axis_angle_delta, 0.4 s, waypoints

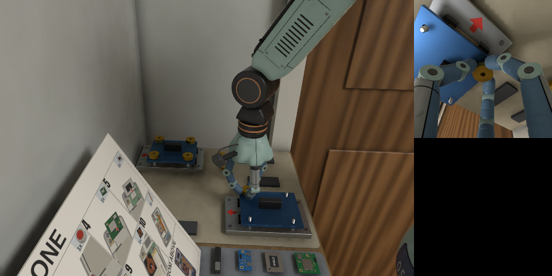R 378 -167 49, -2 1 -100, 19 -98 -1, 20, tips 0 -18 146, 17 1 145, -10 16 146. Base. Camera 448 419 519, 4 -86 -50, -100 -5 2

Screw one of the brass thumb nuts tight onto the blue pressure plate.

position: -0.1 0.0 0.1; rotation: -0.04 -0.03 -1.00 13.2; gripper: 0.5; thumb: 0.1 2.5 -1.5; index: -3.5 0.0 -2.0; middle: 2.1 -3.5 -2.4
base: 0.0 0.0 0.0
